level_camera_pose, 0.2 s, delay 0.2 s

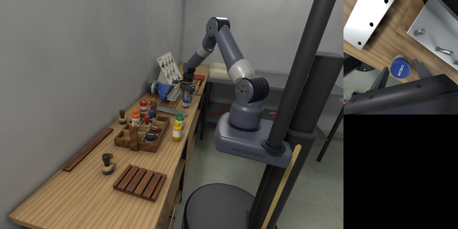R 129 508 1249, 1 100 0, -58 0 81, 69. Base. Camera 564, 2 45 89, 100 -5 0
R532627562501600500442500581069 B500500500

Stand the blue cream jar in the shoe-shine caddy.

R532627562501600500442500581029
